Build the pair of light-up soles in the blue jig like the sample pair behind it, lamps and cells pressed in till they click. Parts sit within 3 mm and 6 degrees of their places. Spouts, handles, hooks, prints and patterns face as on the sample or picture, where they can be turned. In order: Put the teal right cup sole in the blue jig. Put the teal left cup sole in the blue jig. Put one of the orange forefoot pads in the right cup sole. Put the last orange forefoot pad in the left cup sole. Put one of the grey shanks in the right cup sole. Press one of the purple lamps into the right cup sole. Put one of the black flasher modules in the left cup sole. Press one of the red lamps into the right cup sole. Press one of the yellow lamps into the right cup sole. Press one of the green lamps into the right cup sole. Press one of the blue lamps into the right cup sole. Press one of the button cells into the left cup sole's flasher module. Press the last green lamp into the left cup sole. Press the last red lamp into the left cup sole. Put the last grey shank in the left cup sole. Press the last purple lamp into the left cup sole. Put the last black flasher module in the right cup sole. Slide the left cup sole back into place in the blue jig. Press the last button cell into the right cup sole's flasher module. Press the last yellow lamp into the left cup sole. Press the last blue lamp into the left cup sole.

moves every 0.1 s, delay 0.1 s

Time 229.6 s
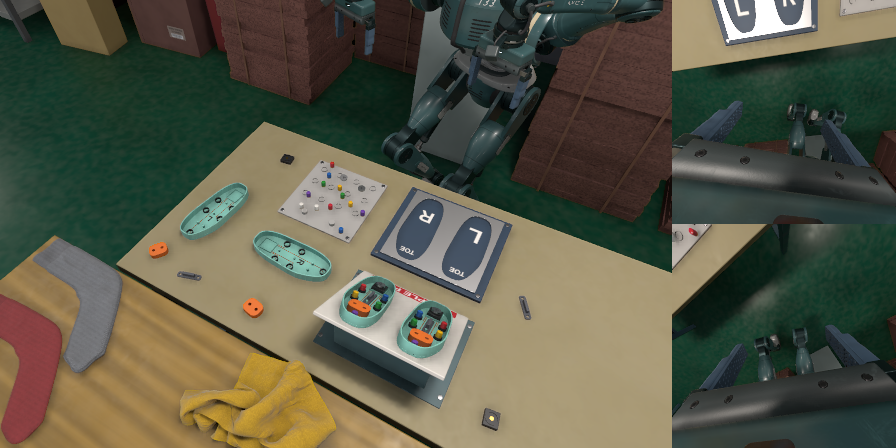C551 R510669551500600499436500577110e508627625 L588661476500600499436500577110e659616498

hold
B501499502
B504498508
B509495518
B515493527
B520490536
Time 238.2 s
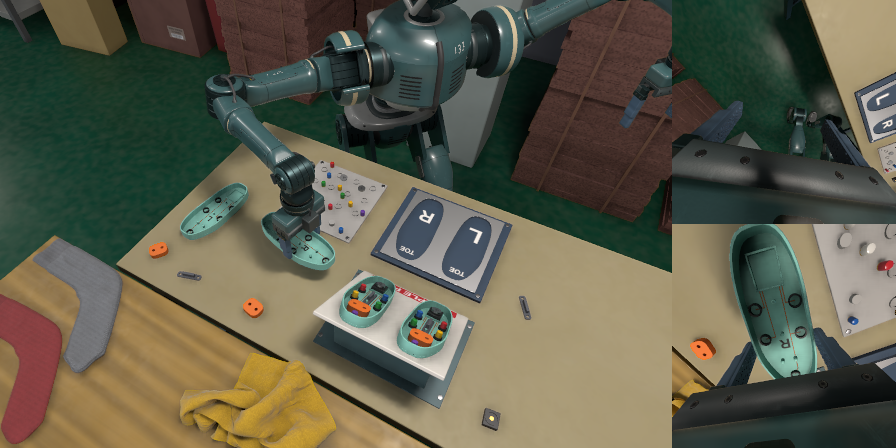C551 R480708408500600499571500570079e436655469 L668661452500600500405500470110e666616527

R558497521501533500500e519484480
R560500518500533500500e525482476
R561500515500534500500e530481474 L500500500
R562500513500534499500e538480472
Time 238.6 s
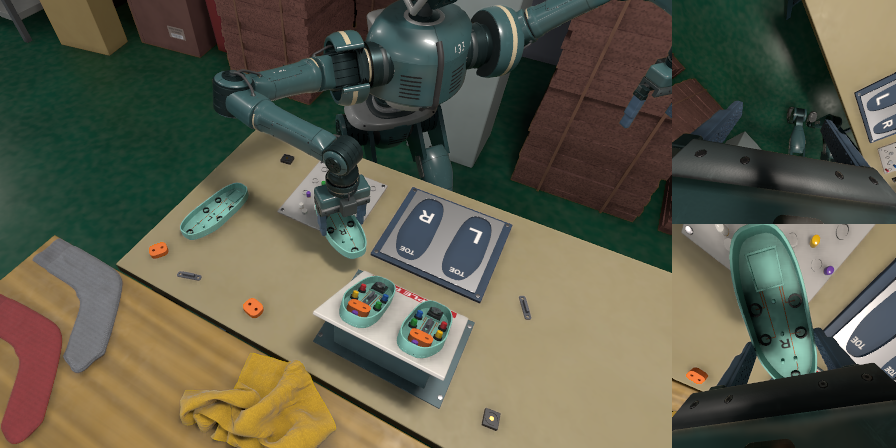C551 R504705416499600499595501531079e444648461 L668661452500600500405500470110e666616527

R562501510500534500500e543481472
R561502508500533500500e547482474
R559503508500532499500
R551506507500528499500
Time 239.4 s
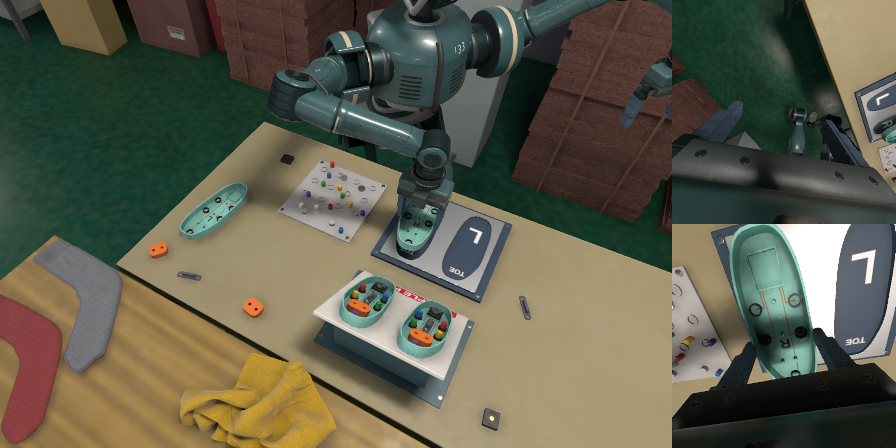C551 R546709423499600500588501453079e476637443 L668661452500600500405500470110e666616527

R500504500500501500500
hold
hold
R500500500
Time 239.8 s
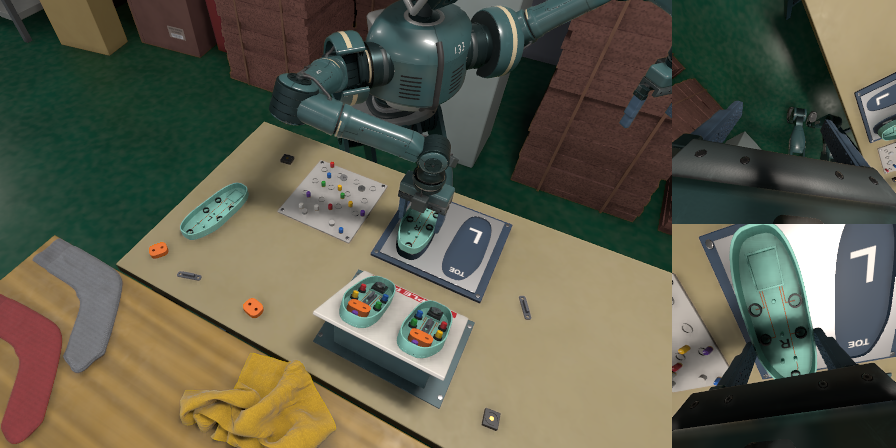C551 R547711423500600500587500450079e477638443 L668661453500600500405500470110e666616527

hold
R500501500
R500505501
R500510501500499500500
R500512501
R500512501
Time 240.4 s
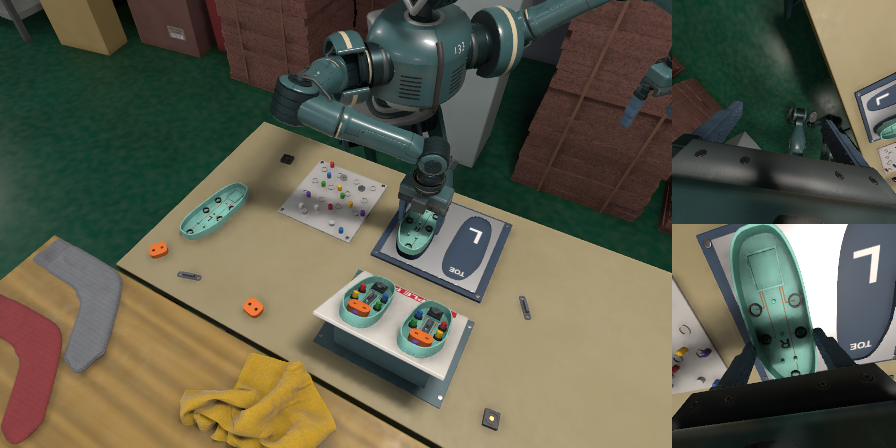C551 R547714424500600500587500450079e477639442 L668661453500600500405500470110e666616527

R500511500
R500509500
R500506500
R500503500
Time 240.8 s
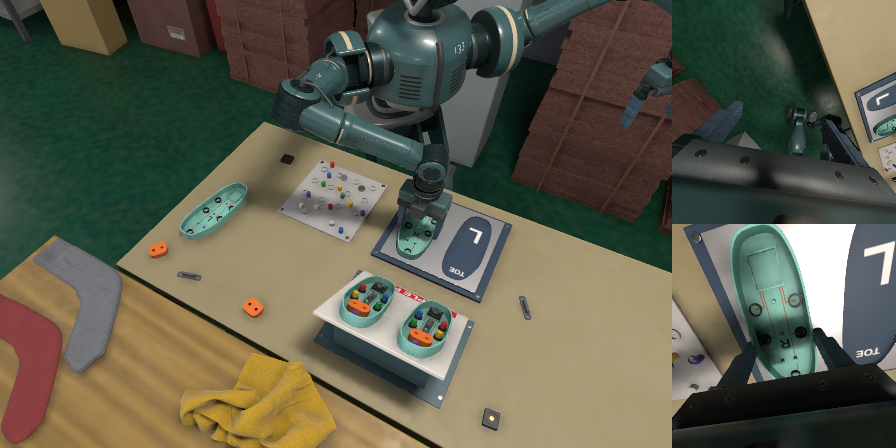C551 R547718424500600500587500451079e478641441 L668661452500600500405500470110e666616527

R500502500
hold
hold
R500500500500500500500
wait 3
R500500500500500500513
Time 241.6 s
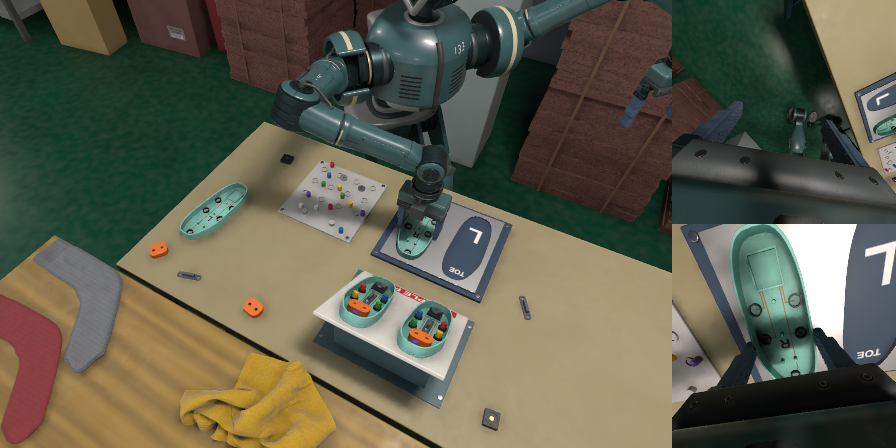C551 R547719424500600500587500451079e477642441 L668661453500600500405500470110e666616527

hold
hold
hold
R500497500
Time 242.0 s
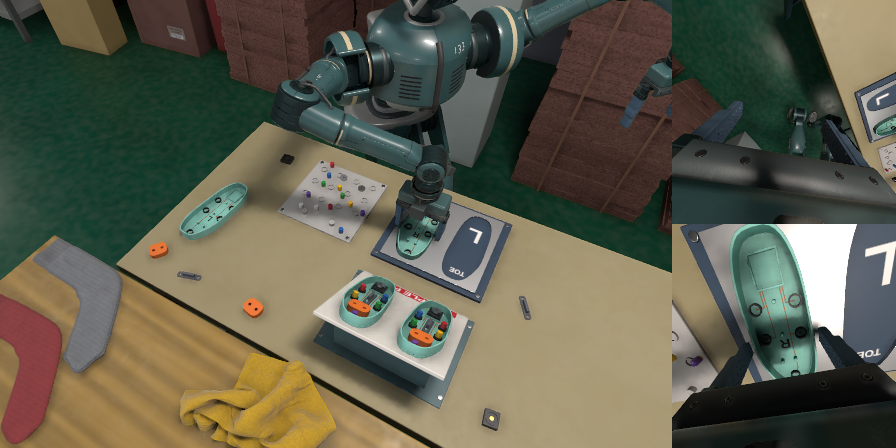C551 R547719424500600500587500451092e477642441 L668661453500600500405500470110e666616527

R500491500
R497481500
R488470501
R475466503500501500503
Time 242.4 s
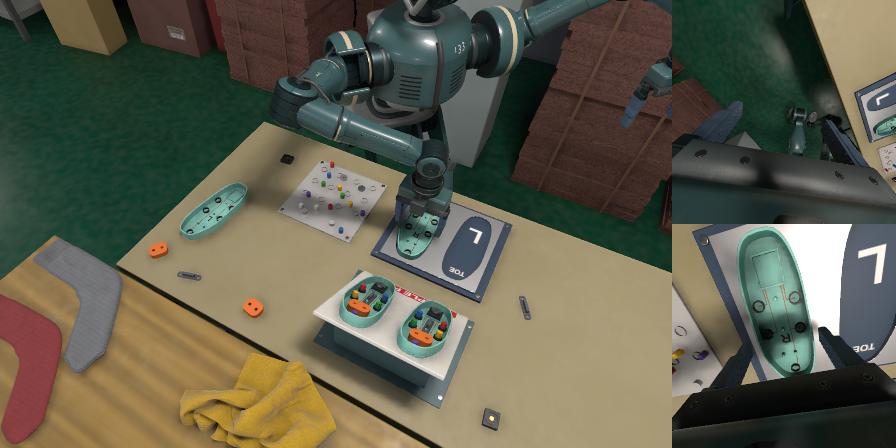C551 R546713424500600500587500451092e477640442 L668661452500600500405500470110e666616527

R457472506500502500500
R444483507
R438493507500502501500
R437498508e448517535
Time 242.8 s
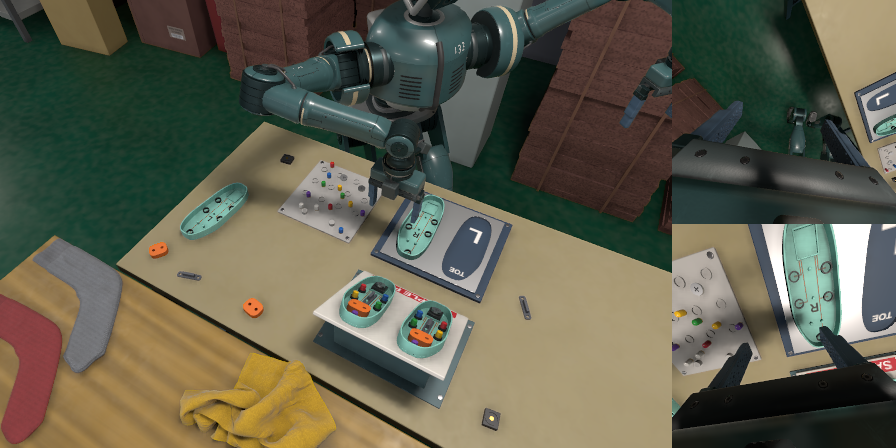C551 R527703426501600499586499449095e460639451 L668661453500600500405500470110e666616527

R437500508501502500500e450522539
R436500508
R436501508500502501500
R436501508
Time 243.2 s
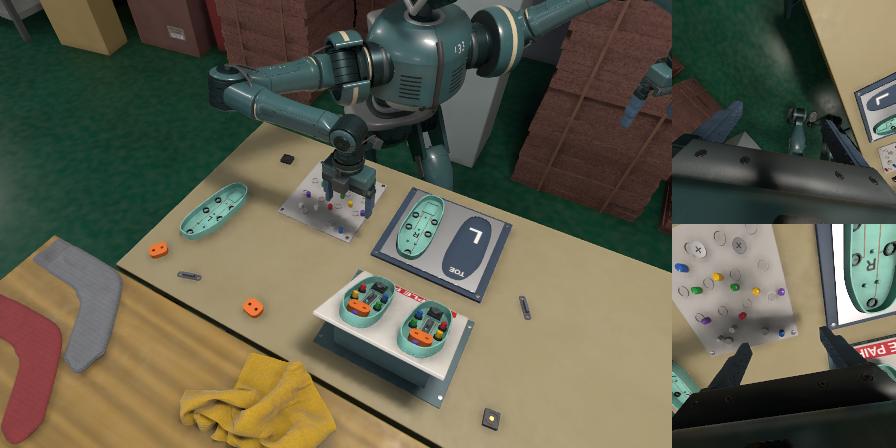C551 R501703429501600500585499447095e439648467 L668661453500600500405500470110e666616527

R437500507500501501500
R436500507501501501500
R436500507500502501500
R436501507500502501500
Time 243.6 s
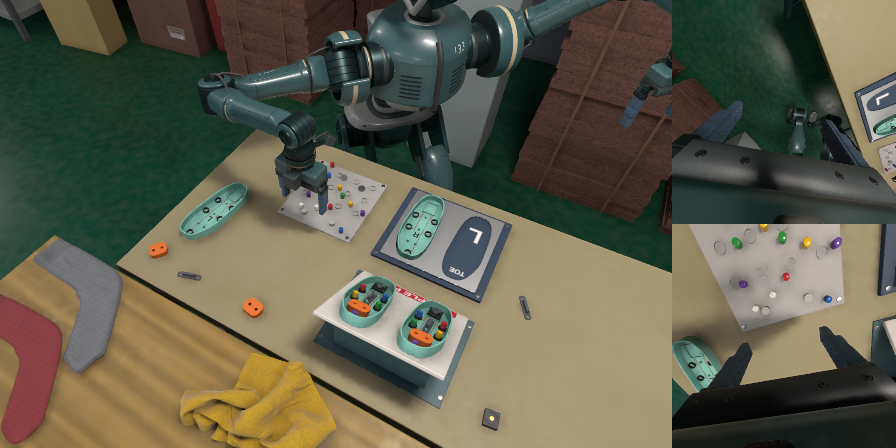C551 R475703433501600500584499445095e427665485 L668661453500600500405500470110e666616527

R436501507500502501500e494525533
R436501507e495512532
R435500508501502501500e495502532
R435501508e496493528
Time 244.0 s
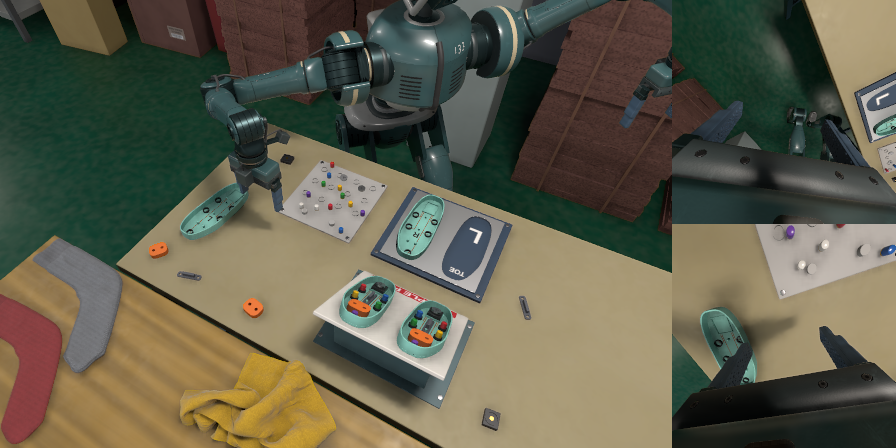C551 R449703436501600500582499443095e424676499 L668661452500600500405500470110e666616527

R436504507500502501500e497488525
R441509506e497482524
R452515505500501501500e498482518
R466519503500501501500
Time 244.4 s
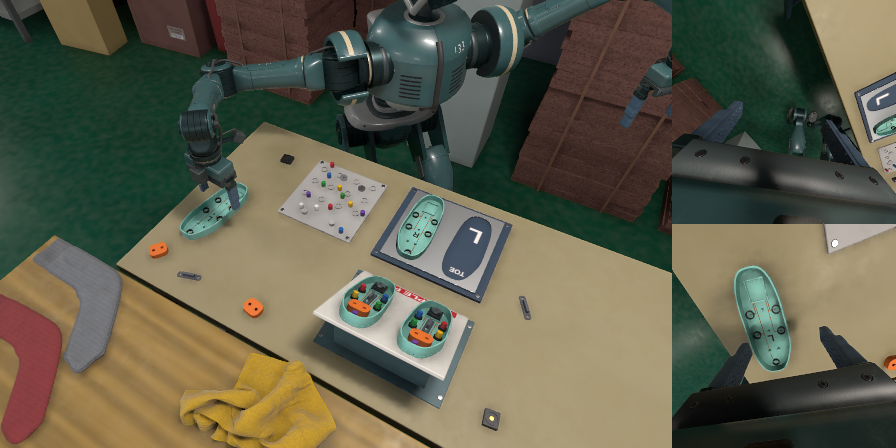C551 R425706439501600500581499441095e422671510 L668661453500600500405500470110e666616527

R482518501
R493516501
R499509500
R500504500
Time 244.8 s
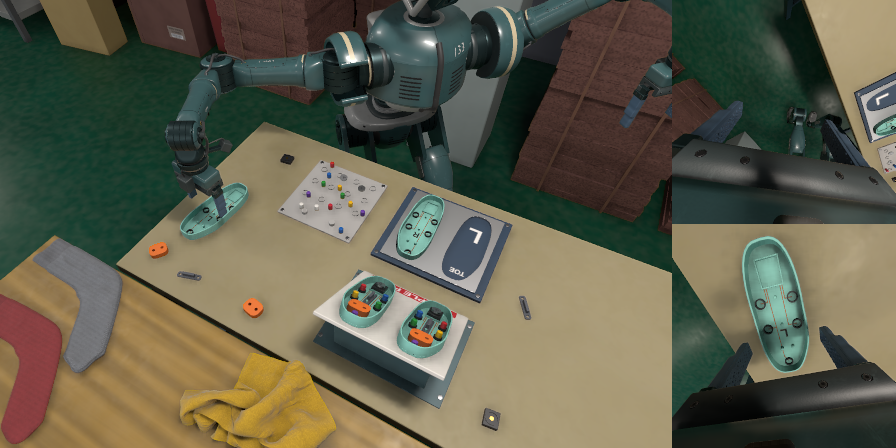C551 R418713440500600500581500441095e422669514 L668661452500600500405500470110e666616527

hold
hold
hold
R500506500
R499513501
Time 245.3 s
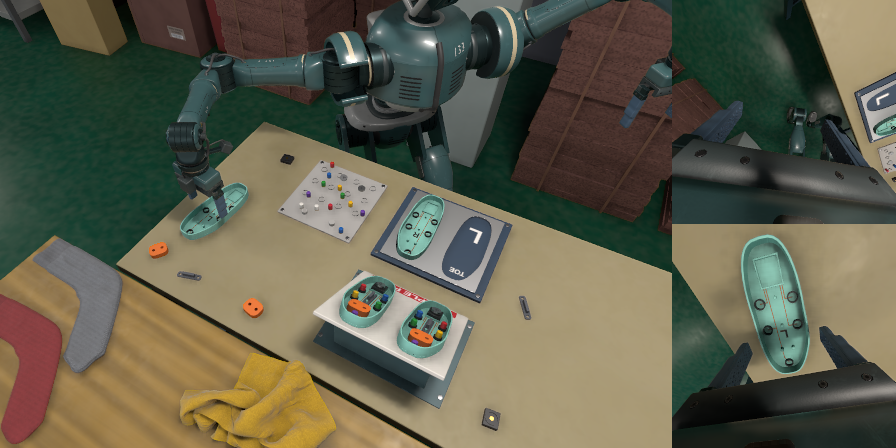C551 R418713440500600500581500441095e422669514 L668661453500600500405500470110e666617527

R499517501
R500517501
R500513500
R500508500
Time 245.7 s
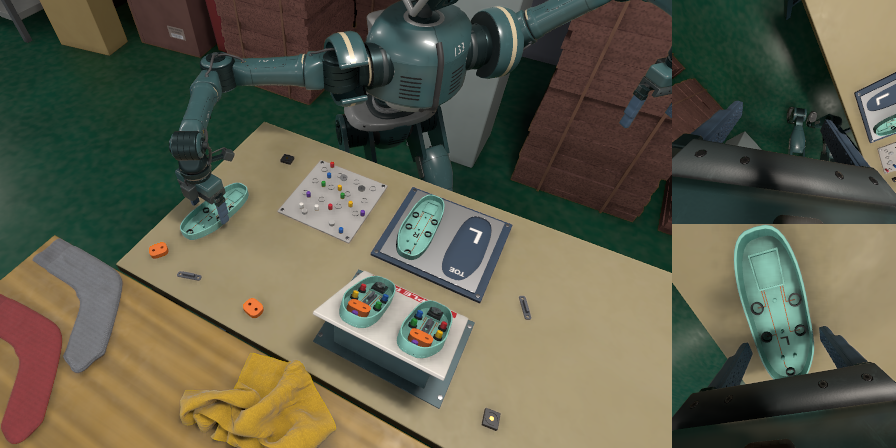C551 R418720440500600500581500441095e422669515 L668661453500600500405500470110e666617527

R500504500
hold
hold
R500500500500501500474
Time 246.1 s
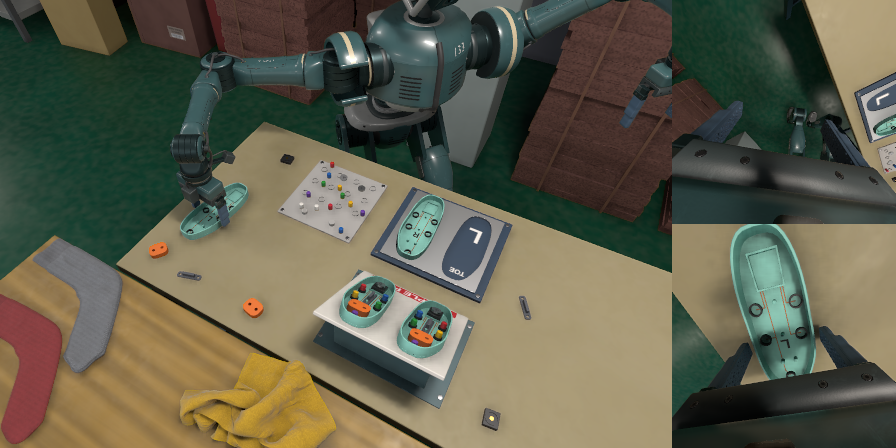C551 R418722440500600500581500441095e422669515 L668661453500600500405500470110e666617527

hold
R500500500500500500500
hold
hold
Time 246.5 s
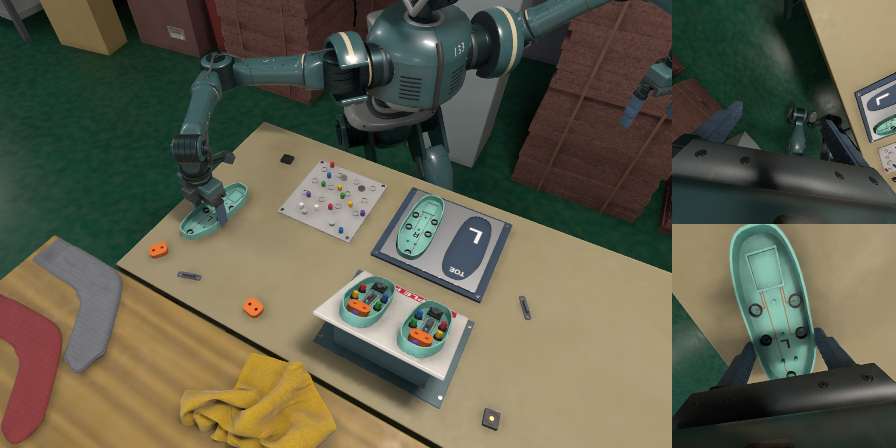C551 R418722440500600500580500440079e422669515 L668661453500600500405500470110e666617527

hold
R500492500
R501482499e500502499
R506467498e500502495
R515457496500499500500e500502491
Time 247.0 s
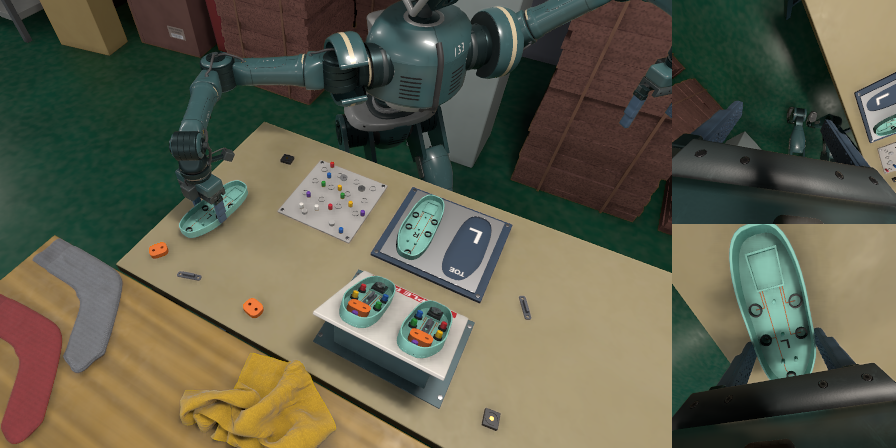C551 R418718440500600500580500440079e422669515 L668661452500600500405500470110e666617527

R533459493e500498485
R549470490500499500500e499491481
R559483488500498500500
R564494488
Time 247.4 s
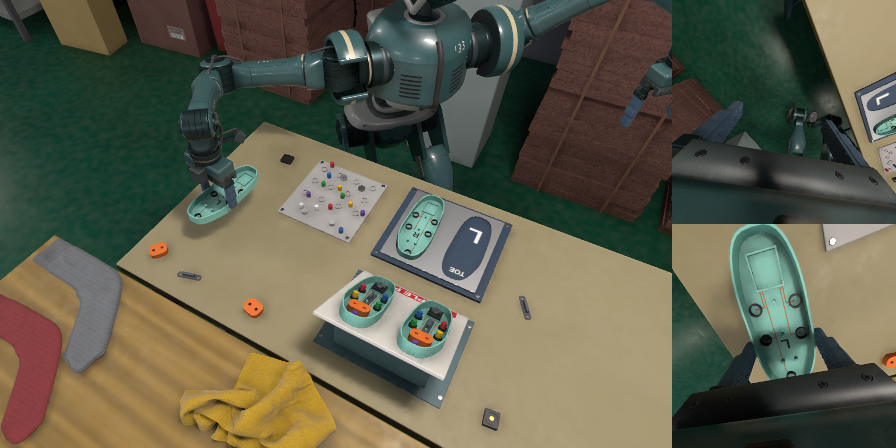C551 R430703437500600499581500441079e422668509 L668661453500600500405500470110e666616527

R565498487
R565500487501499499500
R565500487501498499500
R565500487
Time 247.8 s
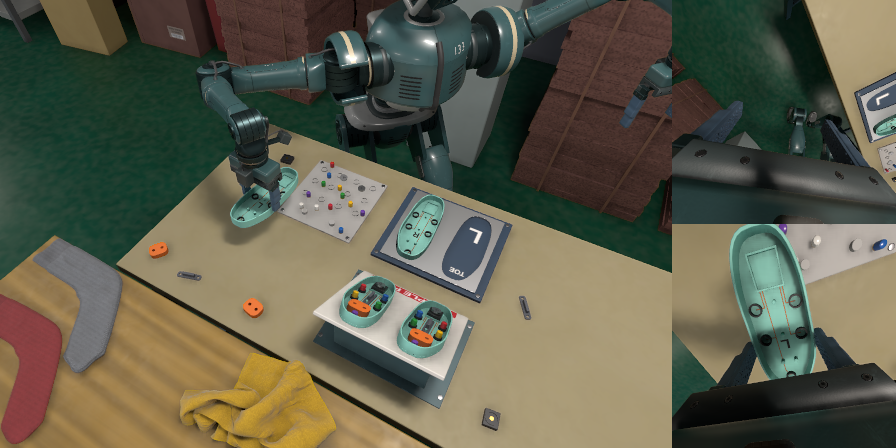C551 R456701432499600500582500443079e424665496 L668661453500600500405500470110e666616527

R564500488500499500500
R564500488500499500500
R565500487e527494451
R565500487500498499500e532490451
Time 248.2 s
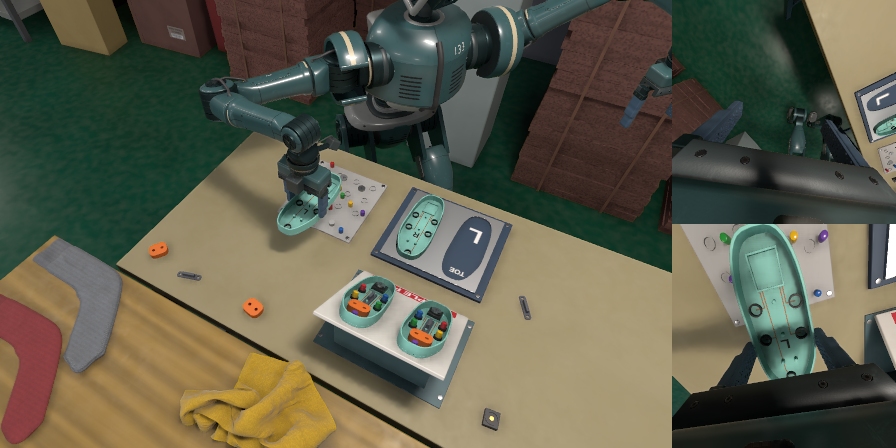C551 R483701427499600500583501444079e431665476 L668661453500600500405500470110e666616527

R564500487e537492452
R564500487e542494454
R564500487499499500500
R564500487499498500500
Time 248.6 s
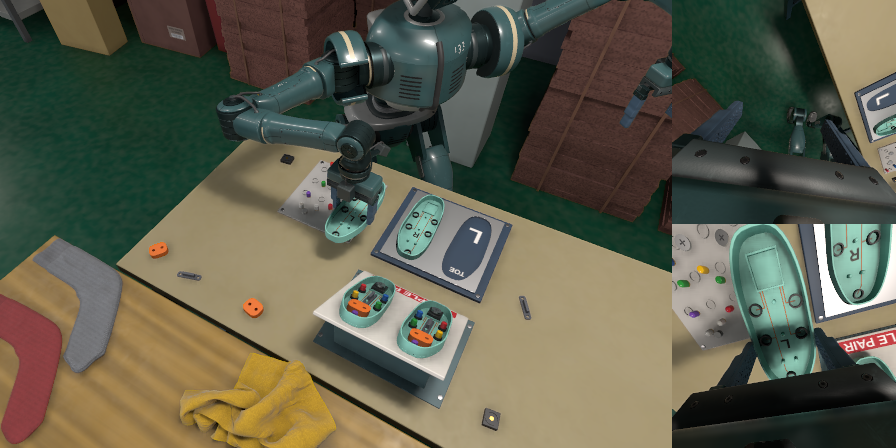C551 R510701421500600501584500446079e446661456 L668661452500600500405500470110e666616527

R565500487
R565500487500499499500
R565500487
R564501487499498500500
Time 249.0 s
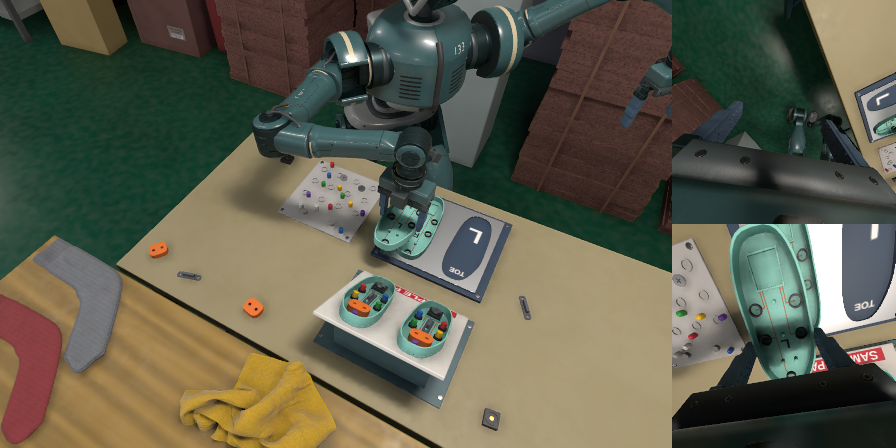C551 R537701416500600500585501448079e468660441 L668661452500600500405500470110e666616527

R564504487
R561509487
R550518489500499499500
R536524492
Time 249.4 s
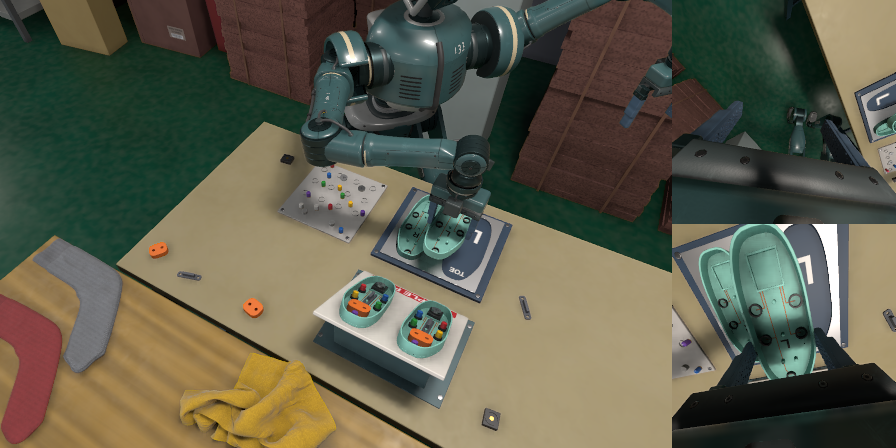C551 R564703411499600500586501449079e494659435 L668661453500600500405500470110e666616527

R519524495499499499500
R507519498
R501512499
R499506499
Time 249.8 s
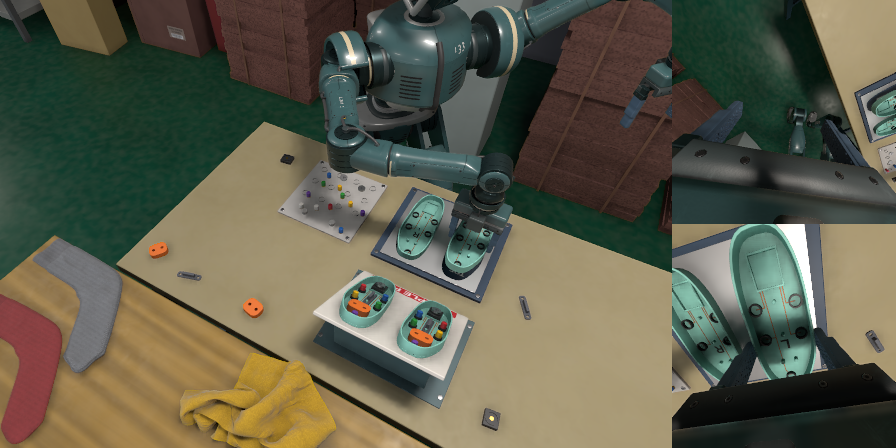C551 R574712409500600500587500450079e504663434 L668661452500600500405500470110e666616527

R499502499
hold
hold
R499504500
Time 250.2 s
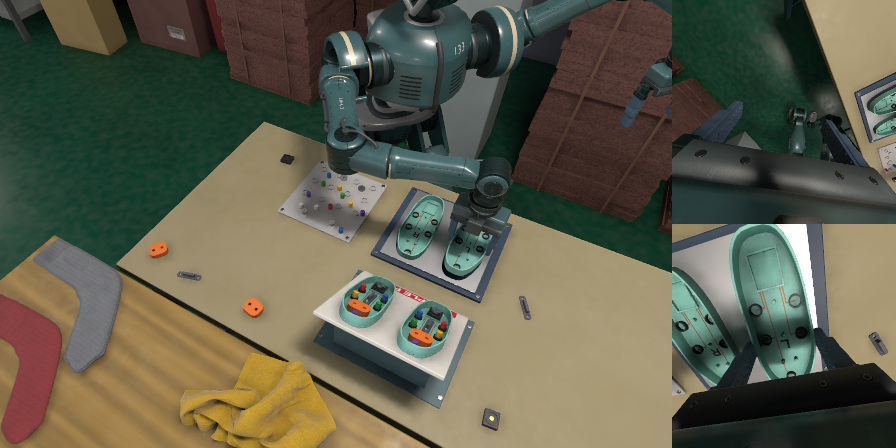C551 R574713408500600499587500450079e503664434 L668661452500600500405500470110e666616527

R499508500
R499511501
R499510501
R500508500
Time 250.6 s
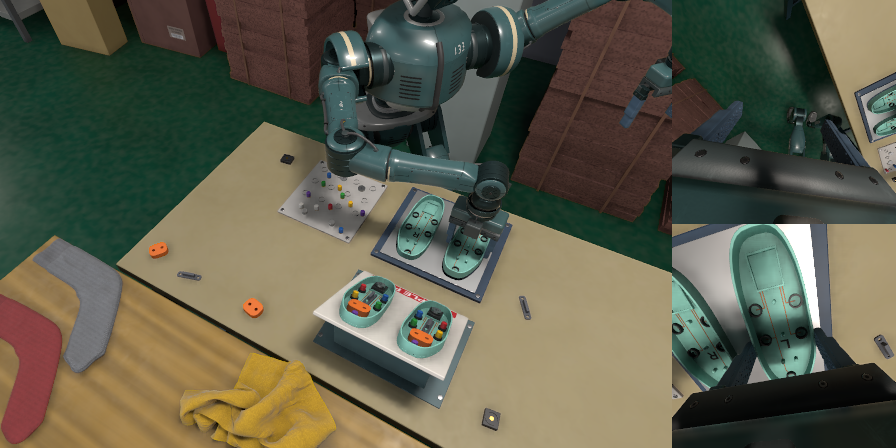C551 R573717409500600500587500450079e503665434 L668661452500600500405500470110e666616527

R500507499
R500505500
R500503500
hold
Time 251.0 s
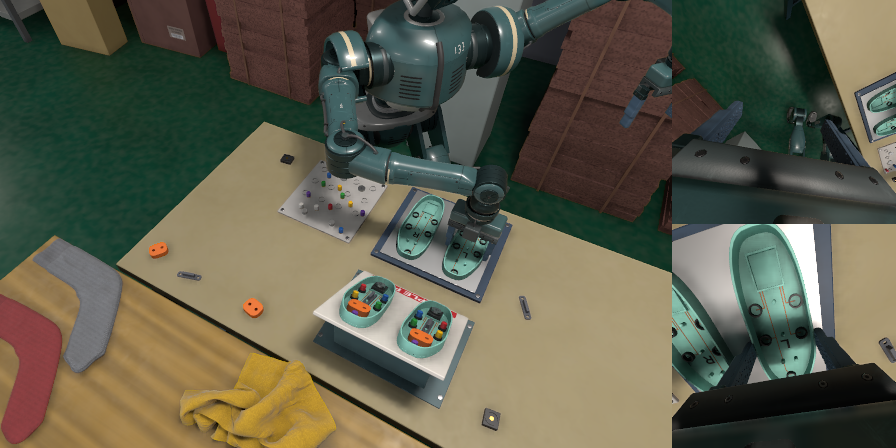C551 R573719408500600500587500450079e503667434 L668661453500600500405500470110e666616527

hold
R500500500
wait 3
R500500500500500500513
hold
hold
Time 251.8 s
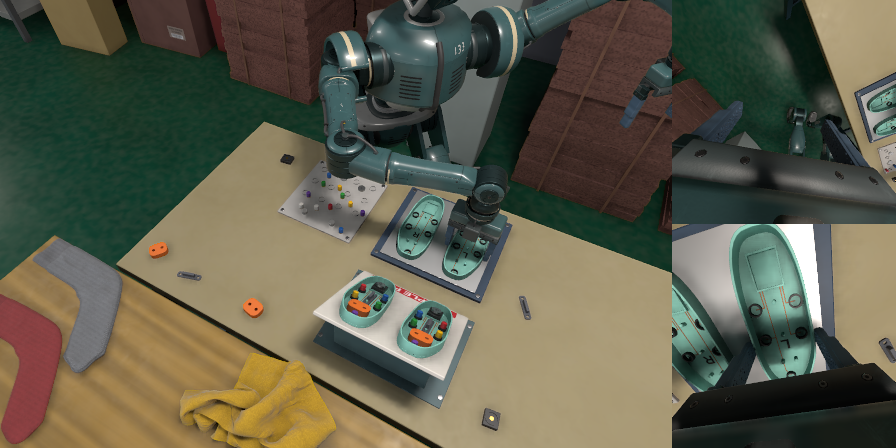C551 R573719409500600500587500450087e503667434 L668661453500600500405500470110e666616527

hold
R500497500
R500491500
R497480500
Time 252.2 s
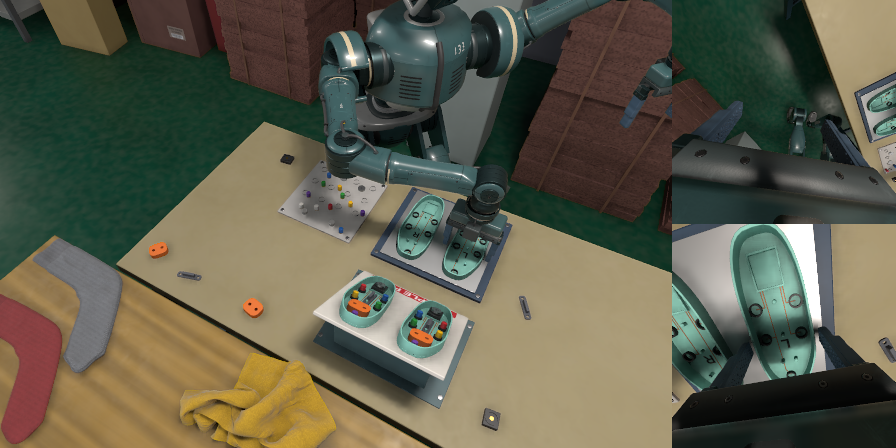C551 R573718409500600500587500450092e503667434 L668661452500600500405500470110e666616527

R491467500500502500500
R478460500500504500460
R460466501500505500460
R445478501500506500460
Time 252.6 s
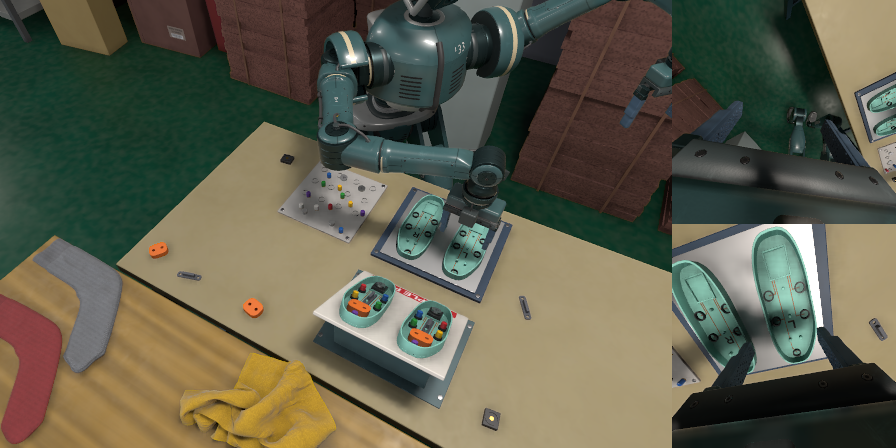C551 R567705409500600499585499447084e499661434 L668661453500600500405500470110e666616527

R437490501501506500467
R436496502501506500500
R436500502501506501500
R436500501500506501500
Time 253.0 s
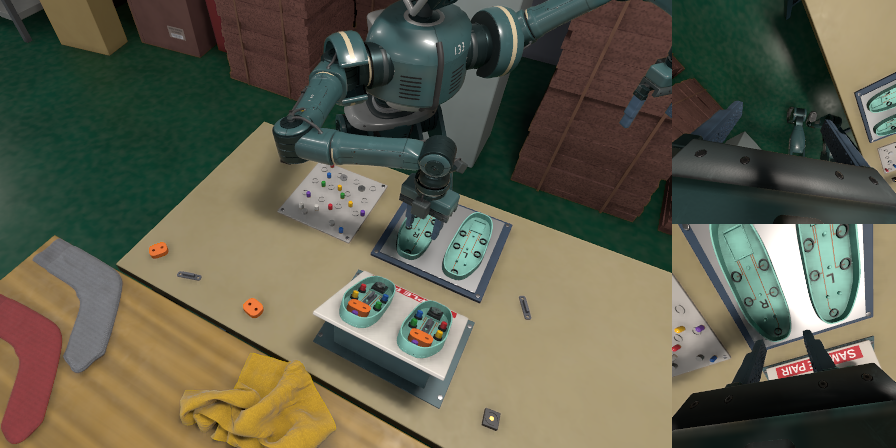C551 R541700409501600499580499440048e477660438 L668661452500600500405500470110e666616527

R435500501500505500500
R435500502500505500500
R435500502501506500500
R436500501501506501500
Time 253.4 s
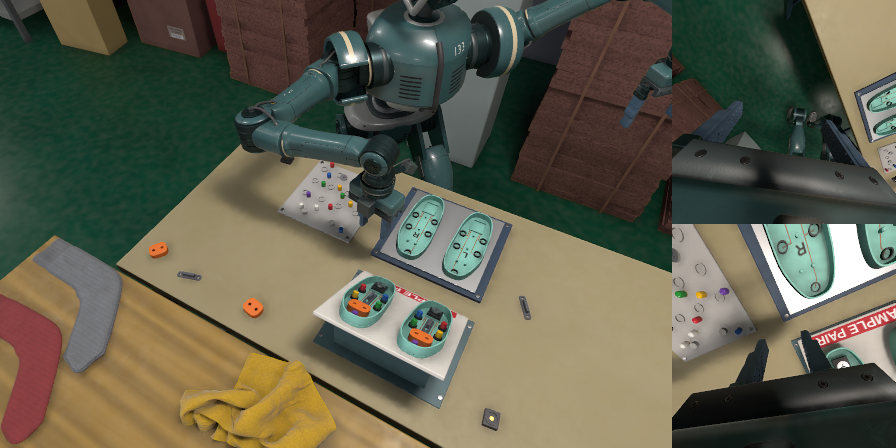C551 R515701410500600499575499434046e455662448 L668661453500600500405500470110e666616527

R436500501500506501500
R436500501500506501500
R436500502500506500500
R436500501500505500500
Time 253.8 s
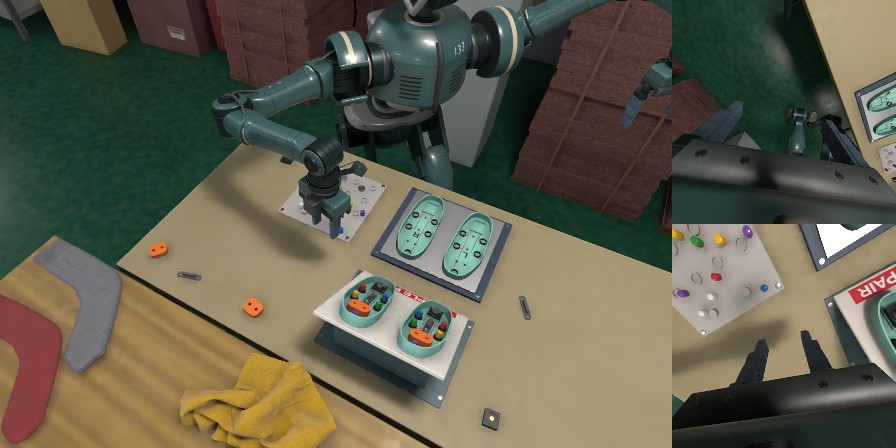C551 R488700411500600499569500427046e440663462 L668661453500600500405500470110e666616527

R436500501500505500500
R436500501500506501500
R435500501500506501500
R435500501500506500500
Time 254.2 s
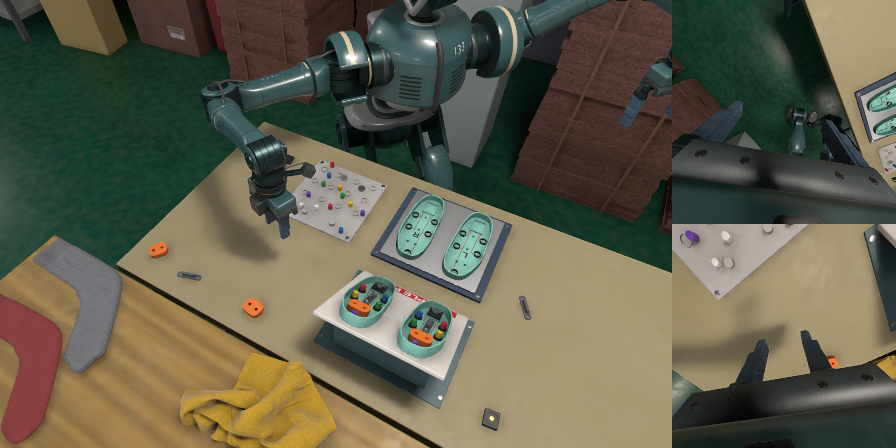C551 R461701411500600499563500422046e431664476 L668661453500600500405500470110e666616527

R436500502500506500500
R436500502500506501500
R436499501500505501500
R435500501500505501500
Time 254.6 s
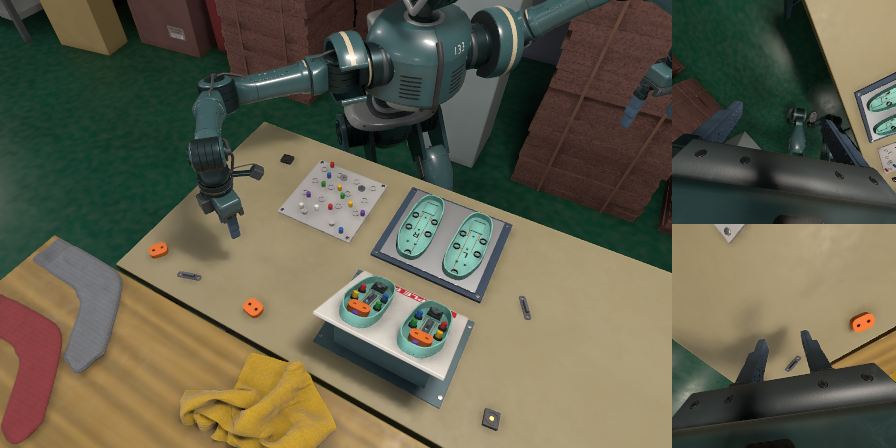C551 R434701412500600500556500417046e427665484 L668661453500600500405500470110e666616527

R436500501500506501500
R436502501500506501500
R437506500500506501500
R443512500500505501500
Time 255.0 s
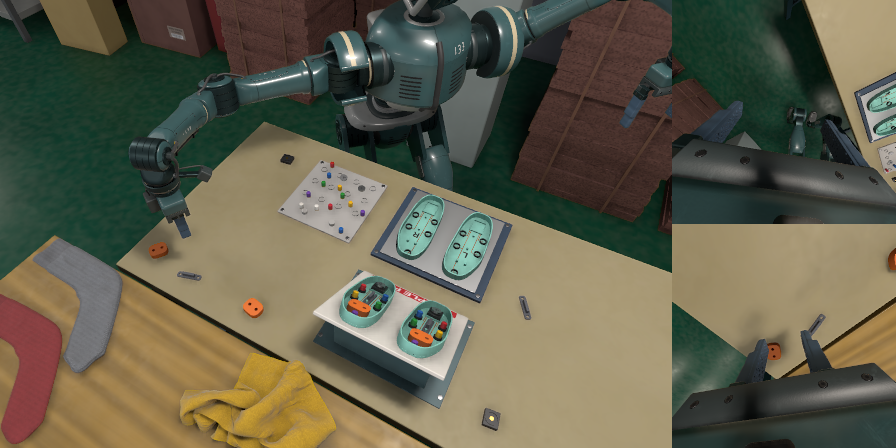C551 R408701413501600500549500413046e428665483 L668661453500600500405500470110e666616527

R455520500499504501500
R470524500499504501500
R485523499
R495517498500501501500
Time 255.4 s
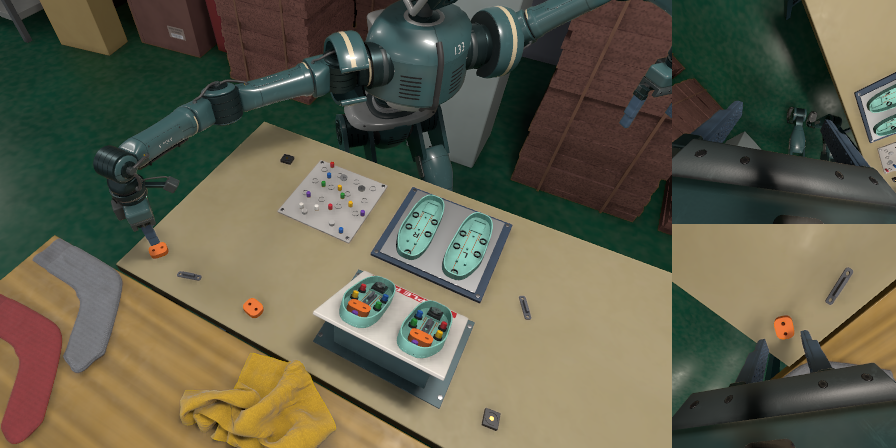C551 R391709414501600500543499410046e431665476 L668661453500600500405500470110e666616527

R499510499
R500504499
hold
hold
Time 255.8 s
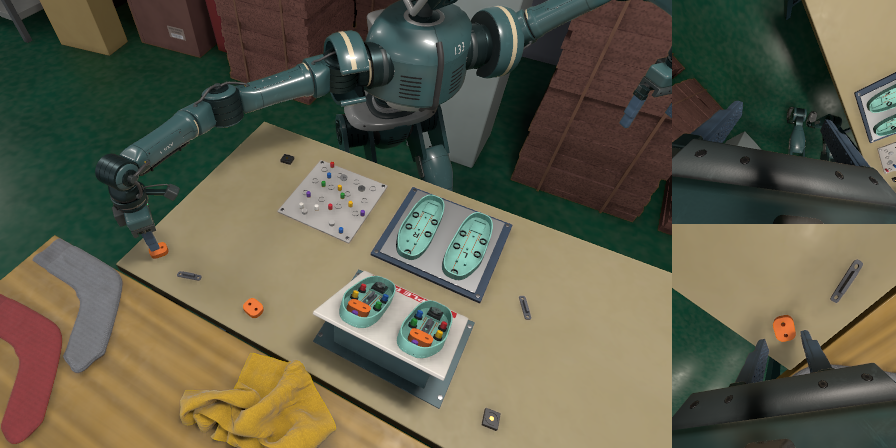C551 R390713413500600500543500410046e431666476 L668661453500600500405500470110e666616527

hold
R501507500
R502515500500501500500
R501520501
R500520501
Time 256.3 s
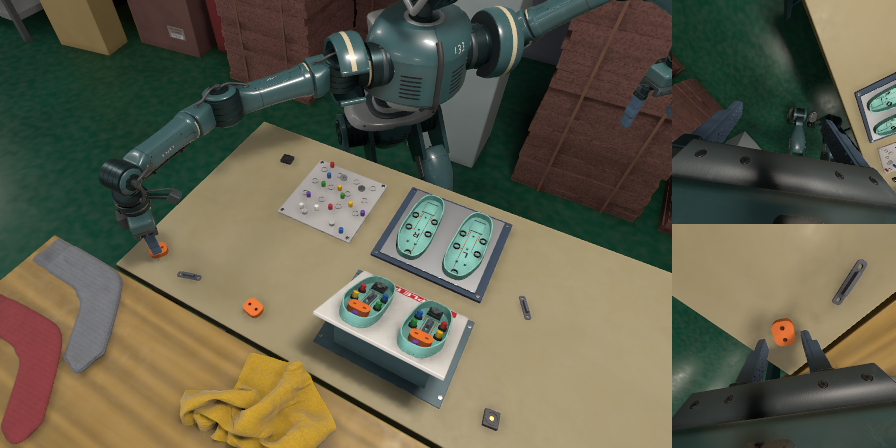C551 R391717413500600500543500409046e431667476 L668661453500600500405500470110e666616527

R500516500
R500510500
R500505500
hold
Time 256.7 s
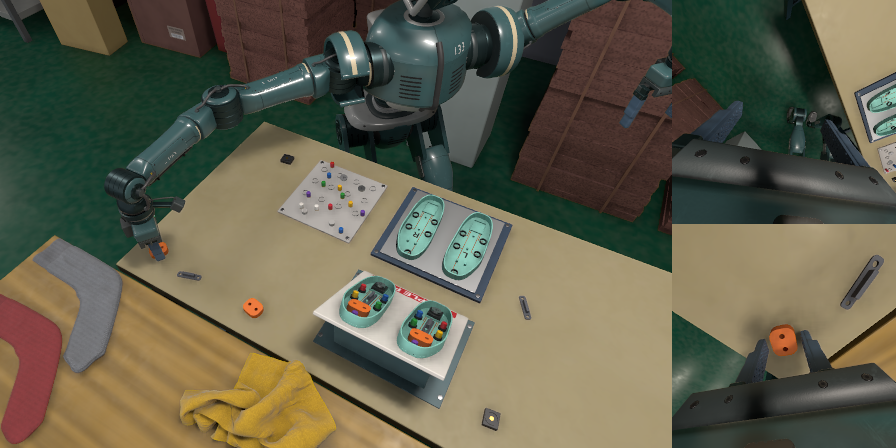C551 R391723413500600500542500409046e430668477 L668661452500600500405500470110e666616527

hold
R500499500500500500477
hold
hold
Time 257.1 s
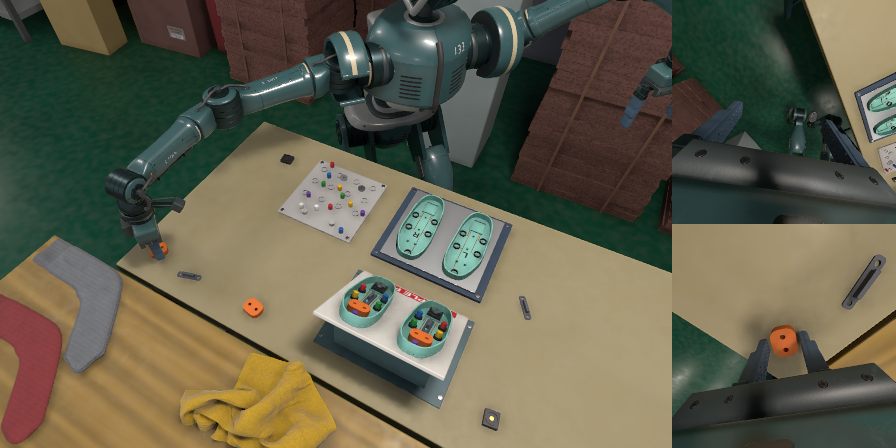C551 R391723413500600500542500409037e430668477 L668661453500600500405500470110e666616527

hold
hold
hold
R500493499
R502483499500498500500
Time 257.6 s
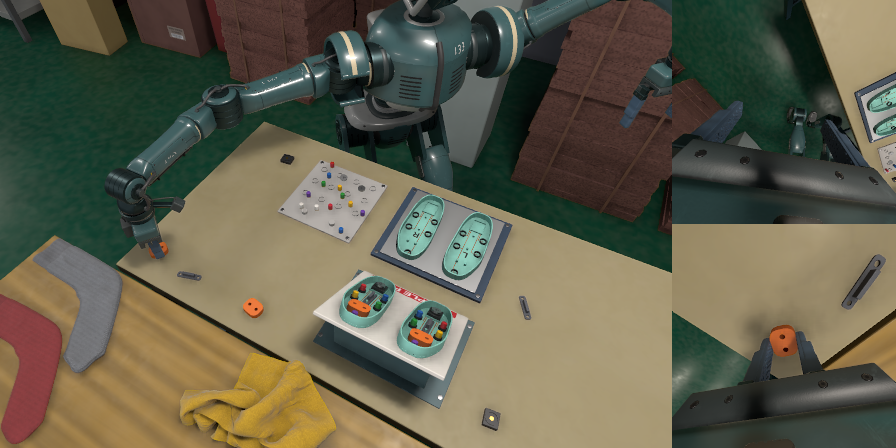C551 R391723413500600500542500409033e430668477 L668661453500600500405500470110e666616527

R508467500500492500500
R517456500500484500500
R536460500500478500500
R553472501501475500500
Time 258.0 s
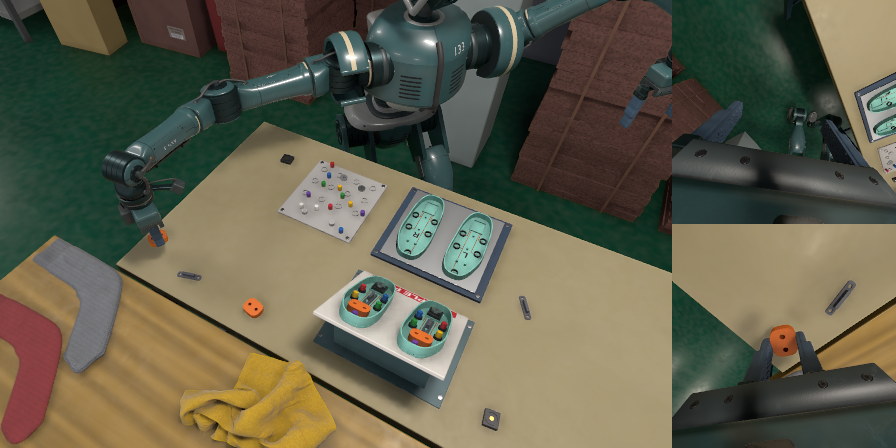C551 R396708413500600499556500417033e430666479 L668661453500600500405500470110e666616527

R564486502501474499500
R567495502501474499500
R569500502501474498500
R570501502501474498500
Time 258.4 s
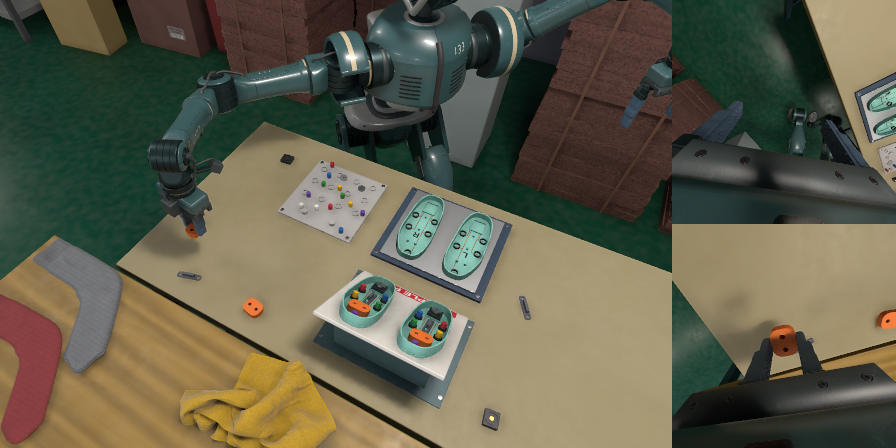C551 R421703414499600500582501443033e427665486 L668661453500600500405500470110e666616527

R570501501500474499500
R570501501500474499500
R570502501501474499500
R569502502501474499500
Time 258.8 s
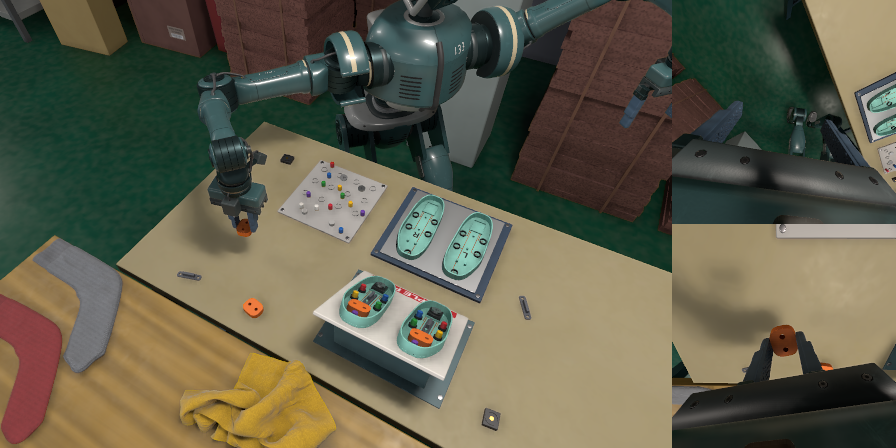C551 R449703414499600499597501476033e427665485 L668661453500600500405500470110e666616527

R569501501501474499500
R568500501500474499500e516500470 Le500500501
R569500502500474499500
R568500502500474499500
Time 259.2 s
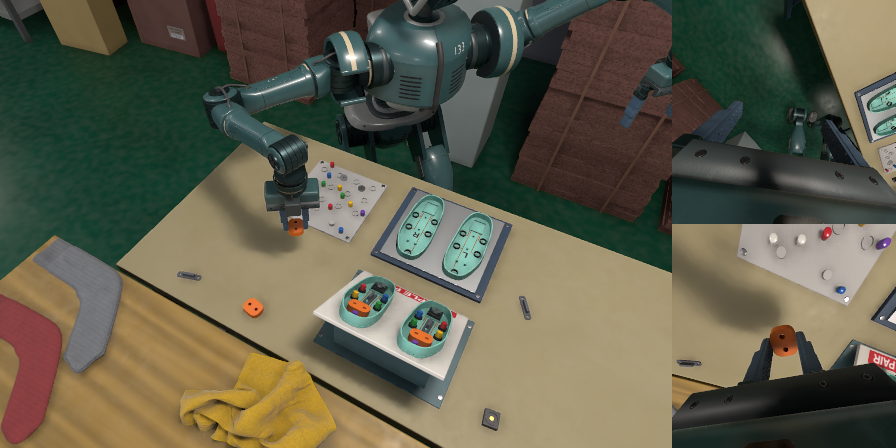C551 R478703415499600500599501514033e432666474 L668661452500600500405500470110e666616527

R568501502501474499500
R568501501501474499500
R567500501500474500500
R567501501500475500500
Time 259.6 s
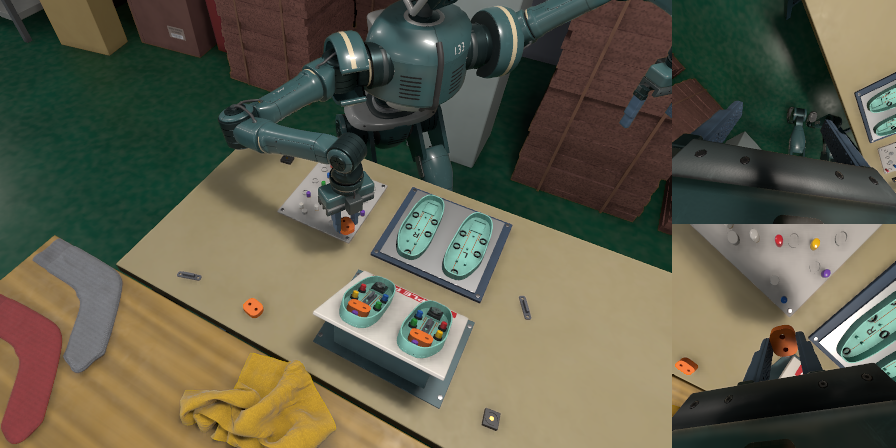C551 R506703415500600500587500549033e444667458 L668661452500600500405500470110e666616527

R567503501500475499500e546500466
R565506502500475499500e546500471
R555513502499477499500e541503478
R542521501500481499500
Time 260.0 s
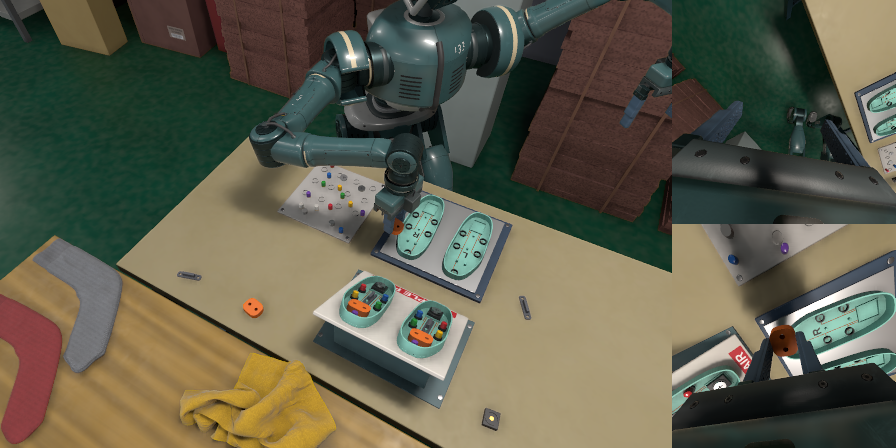C551 R533705416499600500564500577033e463667443 L668661453500600500405500470110e666616527

R524523500500487499500
R510520500500493500500
R502512500499497500500
R500506500
